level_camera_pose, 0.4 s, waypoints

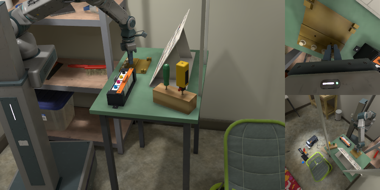R -114 808 1586, 0 100 0, 32 0 -95, 8. Base. Camera 856, -3 54 84, 100 6 0
R471702646500600500532500405008 B500500500

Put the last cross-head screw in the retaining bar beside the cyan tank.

R467686609500600500507500400007
